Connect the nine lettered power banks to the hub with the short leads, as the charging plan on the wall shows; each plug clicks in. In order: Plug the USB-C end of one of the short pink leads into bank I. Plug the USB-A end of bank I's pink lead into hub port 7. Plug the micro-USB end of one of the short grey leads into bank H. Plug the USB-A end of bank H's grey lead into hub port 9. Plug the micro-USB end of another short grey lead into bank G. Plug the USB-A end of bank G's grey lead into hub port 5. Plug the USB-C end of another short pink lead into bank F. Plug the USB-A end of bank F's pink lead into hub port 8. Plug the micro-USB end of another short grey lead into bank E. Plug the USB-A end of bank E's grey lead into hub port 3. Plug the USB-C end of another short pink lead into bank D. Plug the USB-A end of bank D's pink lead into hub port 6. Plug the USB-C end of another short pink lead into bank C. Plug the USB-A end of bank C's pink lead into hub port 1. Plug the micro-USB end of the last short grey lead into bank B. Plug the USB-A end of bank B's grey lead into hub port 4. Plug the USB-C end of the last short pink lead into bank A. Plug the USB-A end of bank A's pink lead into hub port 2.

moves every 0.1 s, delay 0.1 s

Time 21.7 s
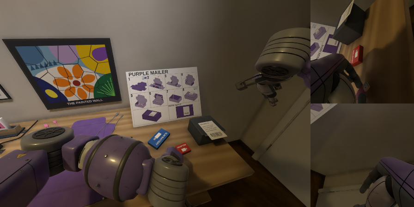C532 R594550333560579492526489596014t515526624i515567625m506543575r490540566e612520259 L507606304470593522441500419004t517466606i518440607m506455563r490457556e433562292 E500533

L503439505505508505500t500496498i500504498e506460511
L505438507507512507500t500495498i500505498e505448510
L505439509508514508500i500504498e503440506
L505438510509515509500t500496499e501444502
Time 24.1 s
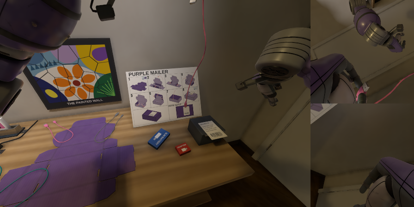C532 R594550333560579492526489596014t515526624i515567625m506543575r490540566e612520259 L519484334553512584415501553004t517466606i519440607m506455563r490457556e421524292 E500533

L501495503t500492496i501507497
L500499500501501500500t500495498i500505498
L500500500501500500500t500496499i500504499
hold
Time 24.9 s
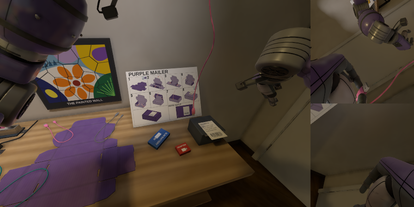C532 R594550333560579492526490596014t515526624i515567625m506543575r490540566e612520259 L520480336561505579420500561004t517466607i518440607m506455563r490457556e423526294 E500533

hold
hold
hold
hold
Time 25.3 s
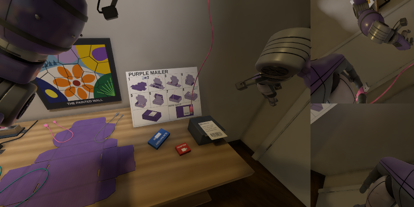C532 R594550333560579492526490596014t515526624i515567625m506543575r490540566e612520259 L520480336561505579420500561004t517466607i518440607m506455563r490457556e423526293 E500533

hold
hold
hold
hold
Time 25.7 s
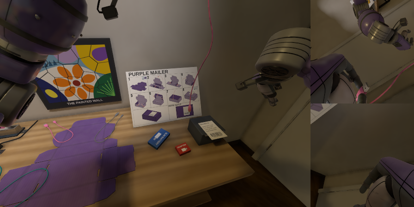C532 R594550333560579492526489596014t515526624i515567625m506543575r490540566e612520259 L520480336561505579420500561004t517466607i518440607m506455563r490457556e423526293 E500533

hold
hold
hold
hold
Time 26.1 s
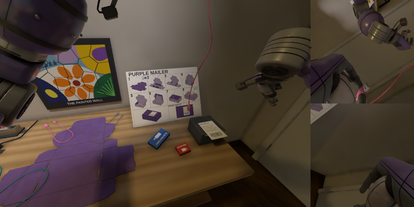C532 R594550333560579492526490596014t515526624i515567625m506543575r490540566e612520259 L520480336561505579420500561004t517466607i518440607m506455563r490457556e423526293 E500533

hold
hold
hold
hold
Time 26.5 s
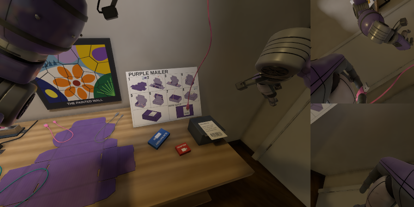C532 R594550333560579492526489596014t515526624i515567625m506543575r490540566e612520259 L520480336561505579420500561004t517466607i518440607m506455563r490457556e423526293 E500533

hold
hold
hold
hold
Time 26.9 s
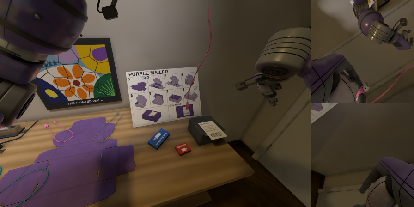C532 R594550333560579492526490596014t515526624i515567625m506543575r490540566e612520259 L520480336561505579420500561004t517466607i518440607m506455563r490457556e423526293 E500533

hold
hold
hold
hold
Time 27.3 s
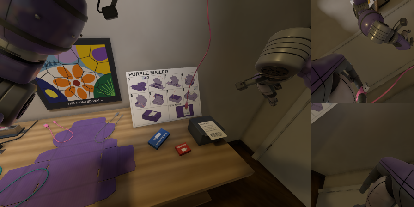C532 R594550333560579492526489596014t515526624i515567625m506543575r490540566e612520259 L520480336561505579420500561004t517466607i518440607m506455563r490457556e423526293 E500533

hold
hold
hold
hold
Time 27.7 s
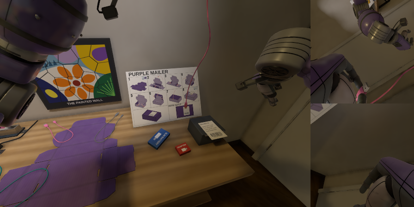C532 R594550333560579492526490596014t515526624i515567625m506543575r490540566e612520259 L520480336561505579420500561004t517466607i518440607m506455563r490457556e423526293 E500533

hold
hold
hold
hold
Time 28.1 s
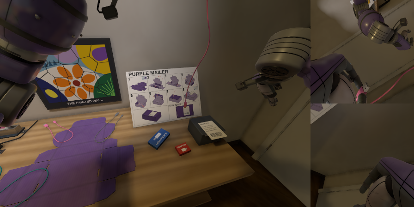C532 R594550333560579492526489596014t515526624i515567625m506543575r490540566e612520259 L520480336561505579420500561004t517466607i518440607m506455563r490457556e423526293 E500533

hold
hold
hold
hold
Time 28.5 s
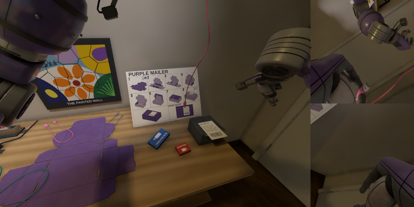C532 R594550333560579492526490596014t515526624i515567625m506543575r490540566e612520259 L520480336561505579420500561004t517466607i518440607m506455563r490457556e423526293 E500533

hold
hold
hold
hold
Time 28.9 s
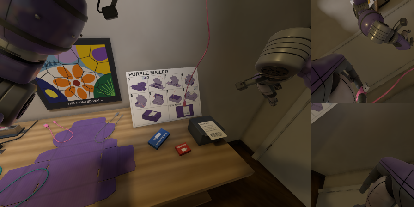C532 R594550333560579492526490596014t515526624i515567625m506543575r490540566e612520259 L520480336561505579420500561004t517466607i518440607m506455563r490457556e423526293 E500533

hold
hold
B500502500
B500504501
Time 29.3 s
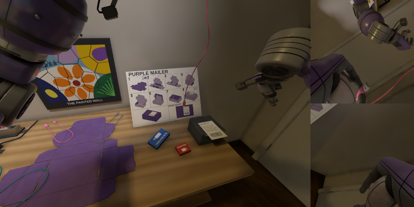C532 R594550333560579492526489596014t515526624i515567625m506543575r490540566e612520259 L520480336561505579420500561004t517466607i518440607m506455563r490457556e423526293 E500533

B500506501
B500508502
B499510502
B499512503
